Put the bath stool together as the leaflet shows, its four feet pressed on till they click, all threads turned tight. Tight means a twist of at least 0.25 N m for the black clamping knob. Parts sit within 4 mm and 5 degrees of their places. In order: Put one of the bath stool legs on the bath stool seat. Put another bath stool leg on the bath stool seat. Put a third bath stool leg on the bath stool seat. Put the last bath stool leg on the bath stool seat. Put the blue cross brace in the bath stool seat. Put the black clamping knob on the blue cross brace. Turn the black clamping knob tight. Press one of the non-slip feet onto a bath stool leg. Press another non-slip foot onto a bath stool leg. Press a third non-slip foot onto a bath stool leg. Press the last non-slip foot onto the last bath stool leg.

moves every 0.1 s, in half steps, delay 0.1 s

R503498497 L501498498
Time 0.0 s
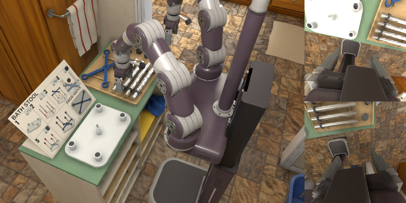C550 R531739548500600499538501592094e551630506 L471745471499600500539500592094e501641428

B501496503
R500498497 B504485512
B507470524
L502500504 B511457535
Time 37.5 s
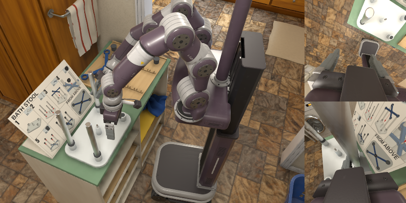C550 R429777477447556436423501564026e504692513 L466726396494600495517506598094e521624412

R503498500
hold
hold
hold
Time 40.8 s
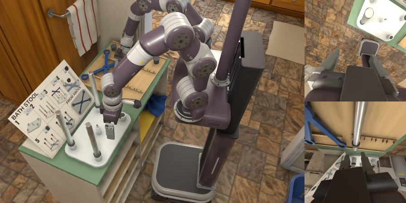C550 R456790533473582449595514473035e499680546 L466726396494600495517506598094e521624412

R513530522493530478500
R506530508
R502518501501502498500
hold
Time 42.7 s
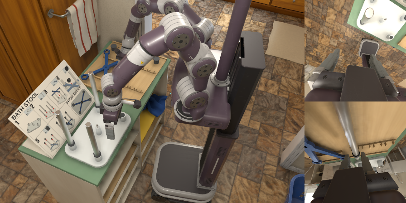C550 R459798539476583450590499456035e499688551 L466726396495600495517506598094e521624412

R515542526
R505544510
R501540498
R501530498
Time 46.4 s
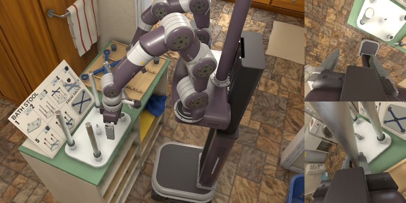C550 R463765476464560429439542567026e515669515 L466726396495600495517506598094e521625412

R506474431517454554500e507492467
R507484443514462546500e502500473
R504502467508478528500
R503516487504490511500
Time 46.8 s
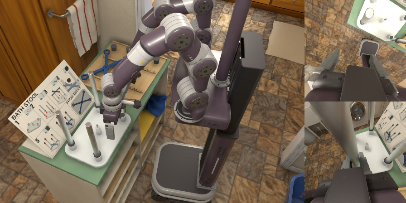C550 R464761462466556425411505544026e517667508 L466726396495600495517506598094e521625412

R503514500
hold
hold
hold
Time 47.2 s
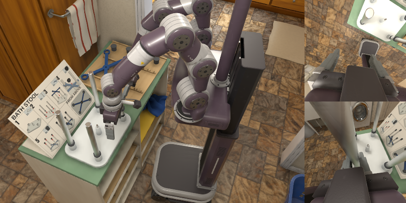C550 R464763461467556424408500540026e516670507 L466726396495600495517506598094e522625412

hold
hold
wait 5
R502506504497500500500
R502516507
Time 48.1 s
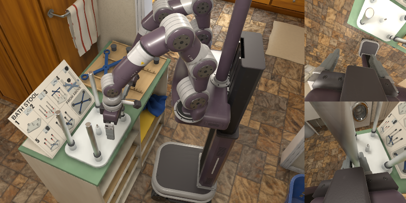C550 R464763461466556424409500540026e516670507 L466726396495600495517506598094e521625412

R503520505
R503518503
R502524501
R502530501
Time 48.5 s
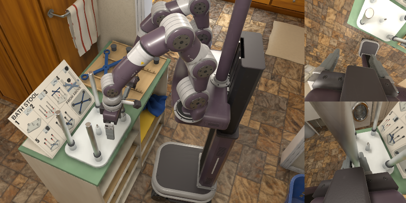C550 R464768461467555423408501540026e514673508 L466726396495600495517506598094e522625412

R502536501500502500500
R502538501
R502530501
R503520503500500500500
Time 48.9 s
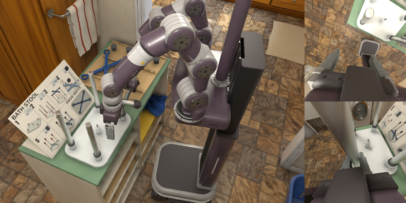C550 R464776461466555423409501541026e512680508 L466726396494600495517506598094e522625412

hold
hold
hold
hold
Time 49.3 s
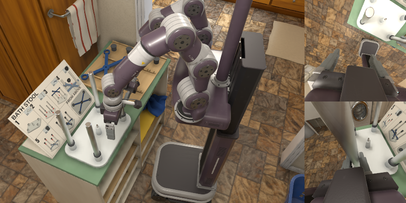C550 R464776461466554423409501541026e511682508 L467726396494600495517506598094e521625412

R503504500501500498519
R503500500
hold
R502496501
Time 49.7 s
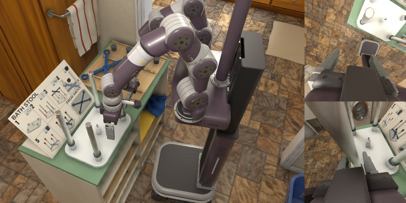C550 R464777461467555423409501541045e511682508 L466726396495600495517506598094e521625412

hold
hold
hold
hold
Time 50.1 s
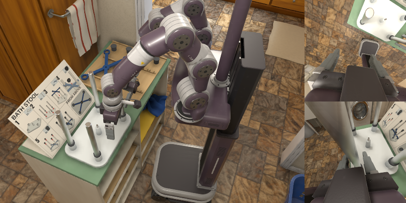C550 R464777461467555423409501541045e511682508 L466726396495600495517506598094e522625412

hold
hold
hold
R508490512e496486507 Le500502500
R515480529e497474516 Le500504500
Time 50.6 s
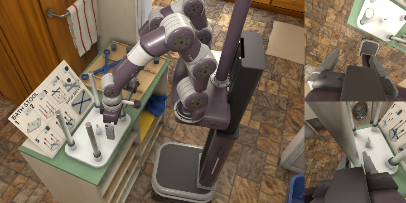C550 R464777461467555423409501541045e511681508 L466726396495600495517506598094e521625412

R528474553503502497500e507464532 Le502504501
R543474576504504493500
R560490593505508485500
R575508603507510480500
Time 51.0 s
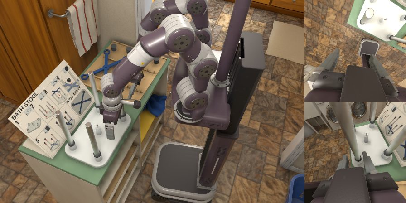C550 R471772474467557425410503543045e513674514 L466726396495600495517506598094e522626412

R582518610511514475500
R584522611512516476500
R584524611514518478500
R585526610517520477527
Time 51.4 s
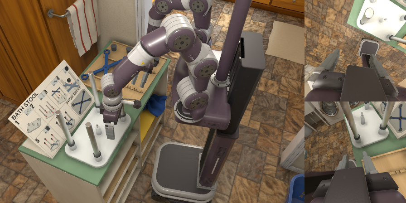C550 R487775496468567433416514553045e520669527 L466726396495600495517506598094e522626412

R585528610518522479500
R588532609520526480500e546492563 Le500502500
R588534609518528482500
R587536608518532482500
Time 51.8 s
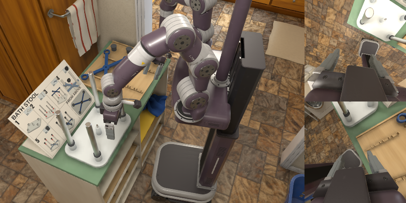C550 R504781519468578447429517568072e529667540 L466726396495600495517506598094e522626412

R586540605518534479500
R589542605518536479500
R589544605517536480500
R590546604515536479500
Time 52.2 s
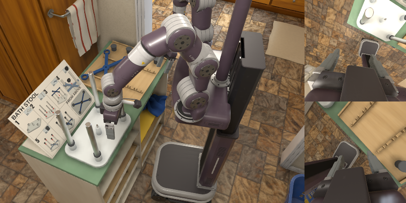C550 R522789540467587464450516585072e543669552 L467726396495600495517506598094e522626412

R592548602515534479500
R590548598515530479500
R593550595514528478500
R594552596512526476500e547538553
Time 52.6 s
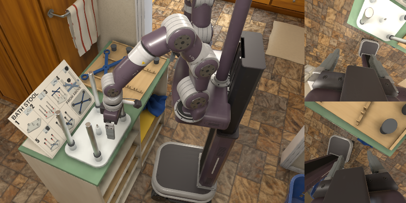C550 R540799561472594479473513595072e556675561 L467726396495600495517506598094e522626412

R594554593512522476500e544542559
R594556593512520476500
R595556592514520478500
R592556589514518478500
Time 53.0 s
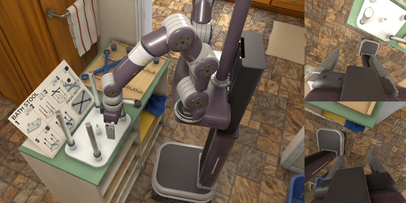C550 R559810580484598489490509599072e566684572 L467726396495600495517506598094e522626412

R589554587513518479500
R581550580511518481500
R565538563510514485500
R541524538508508488500
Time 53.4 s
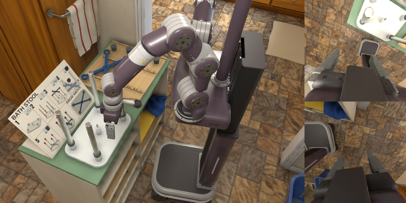C550 R577822597496600497503503600072e575695582 L467726396494600495517506598094e522626412

R521510518
hold
hold
hold
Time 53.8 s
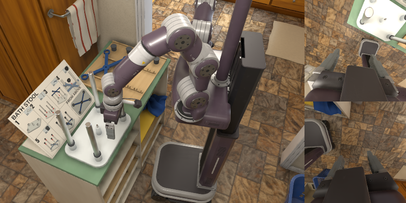C550 R580824601499600500505500600072e577699584 L467726396494600495517506598094e522626412

hold
hold
R497498497
hold
hold
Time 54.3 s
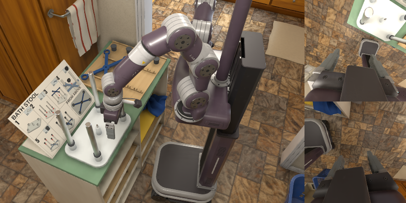C550 R580824601500600500505500600072e577699584 L467726396494600495517506598094e522626412

R500498497
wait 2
R498494499 L500496497e497492500
R498480499e502480504 L500482497e497478500
R500462500e502464504 L500466497e497460500
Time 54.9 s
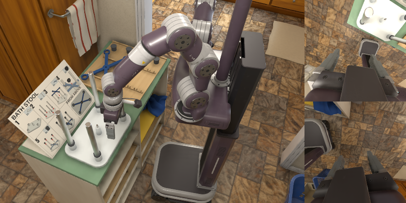C550 R580824600500600500505500600072e577698584 L467726396494600495517506598094e522625412

R500450497e502452501 L500452497e497450500
R501446498e500448500 L500448497e500446500
R500448497e500450500 L500450497e500450500
R500458497e500460500 L500460497e497458500
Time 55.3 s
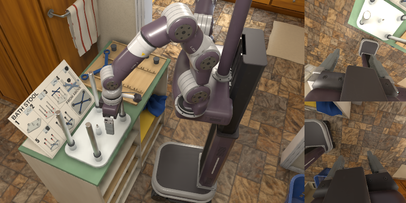C550 R580815600500600500505500600072e577689585 L467717396494600495517506598094e522616412

R500474497 L500476497e497476500
hold
hold
hold
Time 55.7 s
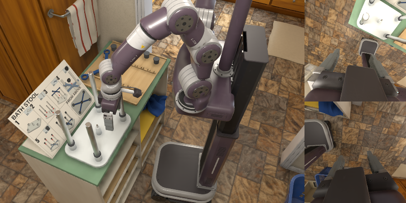C550 R580809600500600500505500600072e577683585 L467711396495600495517506598094e521610412

hold
B500500501
B498500507
B494500519
B489500533
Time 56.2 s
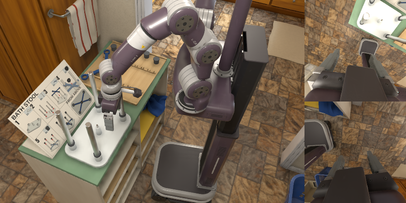C550 R579809600500600500505500600072e576683585 L467711395495600495516506598094e522610411

B485501546
B482501557
B479500566
B477500574
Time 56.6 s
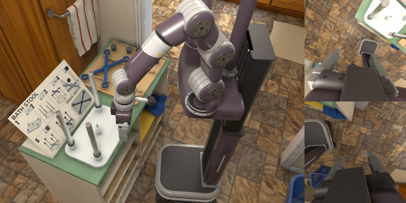C550 R568809600500600500492500600072e567683584 L482711383495600494504506600094e534610405

B476500577
B476500579
B476500577
B478500572
